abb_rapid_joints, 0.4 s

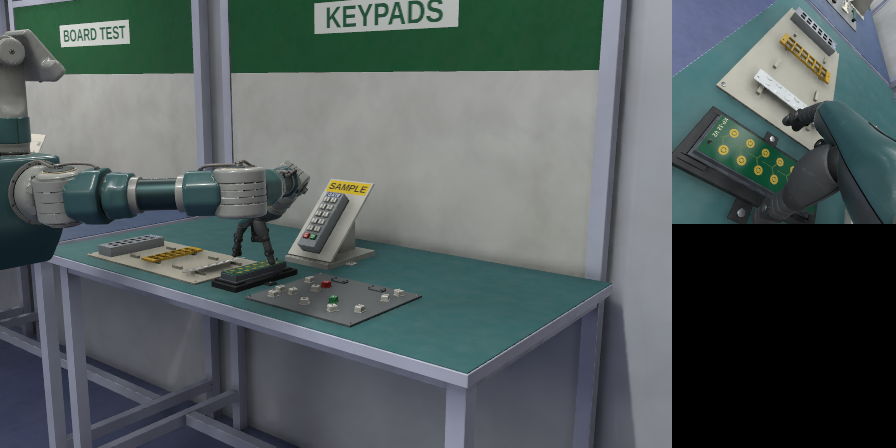R joints 95 58 -98 88 128 -69 -68, 529 -196 882, 0 2 -100, -1 100 2, 96, tips 15 -12 123, 23 104 125, 6 107 125, -10 40 66, -22 39 59. Torso joints 582. Base. Camera -648 -1428 1300, 76 63 -20, 64 -77 0
MoveAbsJ [95.1,58.1,-98.2,88.3,127.9,-69.3,-68.4], vmax, fine, tool0;
g_MoveTo 96.0;
Set_thumb [14.8,-12.1,123.0];
Set_index [23.5,104.4,124.8];
Set_middle [6.3,106.6,125.2];
Set_ring [-10.3,40.4,66.2];
Set_little [-21.6,39.0,59.2];
Set_torso [581.8];
Set_base [0.0,0.0,0.0];

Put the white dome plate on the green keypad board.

MoveAbsJ [95.6,58.0,-97.8,88.2,128.0,-70.0,-67.9], vmax, fine, tool0;
g_MoveTo 84.9;
Set_thumb [14.9,-1.1,124.3];
Set_index [23.5,99.8,124.8];
Set_middle [6.3,99.2,125.2];
Set_ring [-10.3,40.5,66.3];
Set_little [-20.6,39.2,59.3];
